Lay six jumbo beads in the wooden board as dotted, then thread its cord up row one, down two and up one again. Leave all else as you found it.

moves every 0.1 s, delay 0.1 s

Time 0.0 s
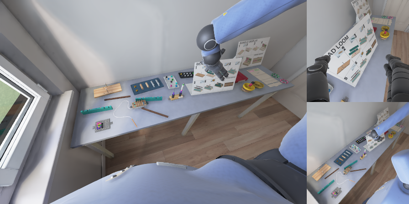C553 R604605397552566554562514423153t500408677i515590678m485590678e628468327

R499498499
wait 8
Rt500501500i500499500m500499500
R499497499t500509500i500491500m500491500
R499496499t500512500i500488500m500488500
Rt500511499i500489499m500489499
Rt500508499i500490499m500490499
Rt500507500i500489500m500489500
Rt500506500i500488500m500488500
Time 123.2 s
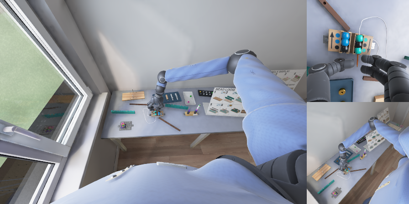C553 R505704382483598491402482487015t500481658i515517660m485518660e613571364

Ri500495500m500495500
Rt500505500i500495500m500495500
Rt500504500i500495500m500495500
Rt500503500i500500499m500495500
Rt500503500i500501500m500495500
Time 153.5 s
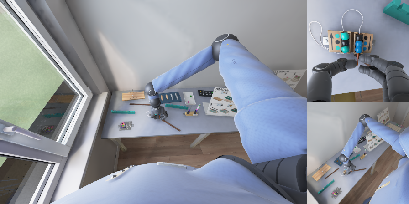C553 R516704358518598502598482505003t500487659i515511661m485512660e588557373

Rt500500499i500499499m500499500
Rt500502498i500498498m500498499
Rt500504497i500496498m500497498
hold
Rt500504498
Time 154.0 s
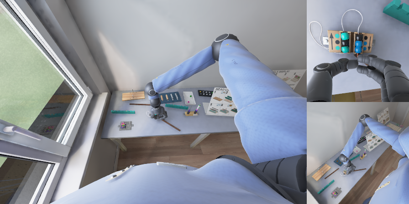C553 R516704358518598502598482505000t500490658i515508660m485508659e588557373

R499499498t500505498i500495498m500497499
R499498495500501500500t500505497
R500497491499503500500t500505497i500494497m500497498
R500498485499503500500t500505497
R500498479
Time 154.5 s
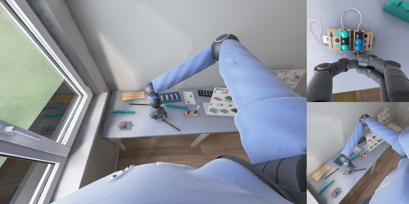C553 R516703356518598501598482503000t500490658i515508660m485506659e588558373

R500499474
R500499472500501500500
R496499472500503501500
R491498474501506502500
R484497481502511504500
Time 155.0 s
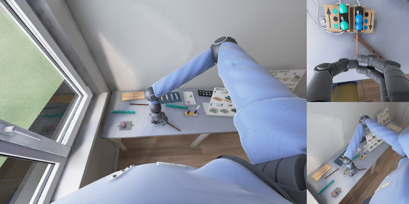C553 R516703343517599500599483500000t500490658i515507660m485507659e587561373

R478497489503515506500e499507499
R475497494504517507500e501505500
R475496495504517507500
R476496496504516507500
R475496496504516508500
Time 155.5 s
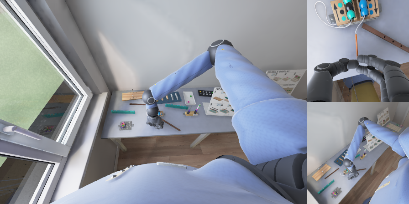C553 R505702337507600503596494473000t500491658i515507660m485507659e585564374

R475495497504516508500
R476495497504517507500
R475495498504517507500
R475495499504517507500
R475495499504517506500
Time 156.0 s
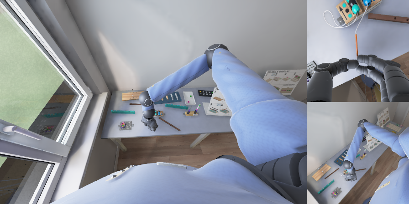C553 R492700336496599510583509445000t500491658i515507660m485507659e582569373

R474494499503517506500
R472495498502517505500e480505502
R472496498501517504500e476504502
R472499496497514500500
R473504493492511497500
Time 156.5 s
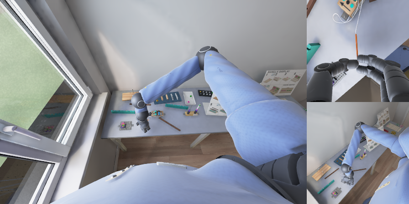C553 R478698336491598516560518422000t500491658i515507660m485507659e571572374

R477511492489507494500
R482517493489503494500
R489521495492501496500
R496521497
R500516499
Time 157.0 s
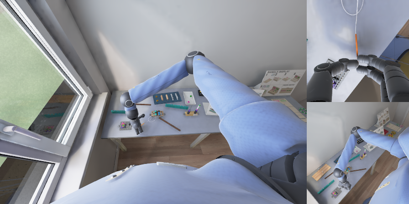C553 R468705333500600500552500414000t500491658i515507660m485507659e559579374

R500510499
R500504499
hold
hold
hold
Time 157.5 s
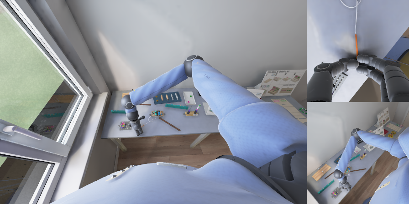C553 R468710333500600500552500414000t500491658i515507660m485507659e559582373

Rt500503498i500497498m500498499
Rt500499500i500499500m500499500
Rt500498500i500502500m500502500
Rt500497500i500503500m500503500
Rt500496500i500505500m500505500
Rt500493500i500509500m500509500
Rt500494500
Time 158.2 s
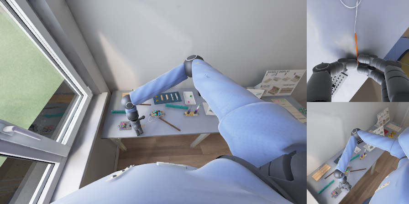C553 R468710333500600500552500414000t500488658i515510660m485509659e559582373

hold
Rt500498500
hold
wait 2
R501495501
R504492503500499499500
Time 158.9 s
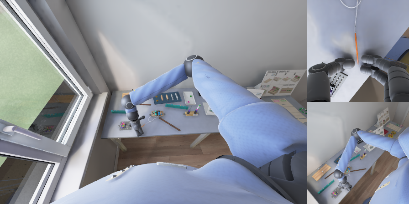C553 R468710333500600500552500414013t500481658i515517660m485517659e559582373

R511493508500496500500
R517496513500494500500e521489502
R521498516500493500500
R521500516500493500500
R517503512500494500500
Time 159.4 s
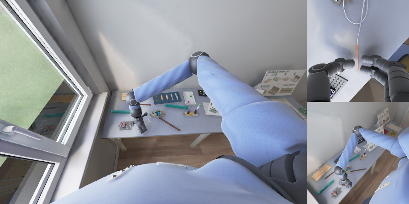C553 R474708338500600500558500419013t500481658i515517660m485517659e566578374

R512505509500496500500
R505505504500498500500
R501504501
R499502499
hold
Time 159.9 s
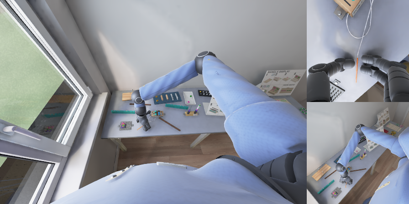C553 R480710342500600499563500422013t500481658i515517660m485517659e573578373

Rm500501501
hold
Rt500504501i500497501m500497501
Rt500505501i500496501m500496501
R499500499i500495500m500495500
Rt500504500i500495500m500495500
Rt500504500i500495500m500495500
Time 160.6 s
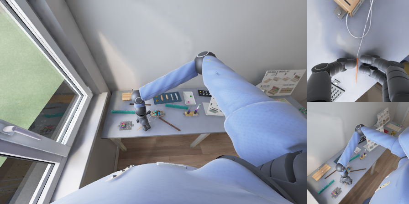C553 R480710342500600500563500422005t500486659i515513660m485513660e573578373

Ri500495500m500495500
Rt500504500i500496500m500496500
Rt500500499i500499500m500499500
Rt500502499i500498499m500498499
Rt500502498
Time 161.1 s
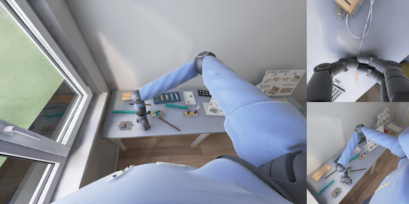C553 R480710342500600500563500422000t500490658i515508660m485508660e572578373

hold
Ri500498499m500498499
R499501499t500503499
hold
hold
R499500499
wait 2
R499493499t500504497i500496498m500496498
R500486499t500505497
R500477500501502500500
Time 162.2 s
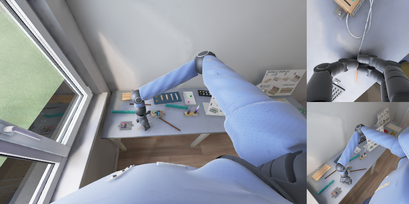C553 R480709342500600500563500422000t500490658i515508660m485508660e572577373

R501472499500505500500
R504476499500511500500i500496498m500495498
R505482499500517500500
R506489499500519500500
R507493499499519500500
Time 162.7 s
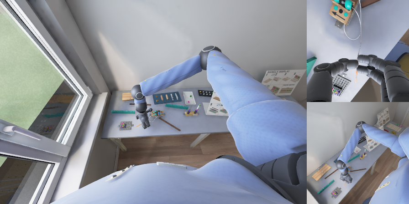C553 R482698342499600500547501412000t500490658i515508660m485508660e576571374

R507495499499519500500e514501498
R507496499500519501500e513499498
R507497500500519501500e514502497
R508498499500519500500
R508498499500519500500
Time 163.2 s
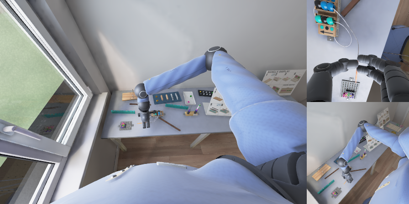C553 R486696343498600500514500401000t500490658i515508660m485508660e583571373

R509499499500519501500
R509499500499519501500
R508499499499519501500
R508499499499519500500
R509499499500519500500
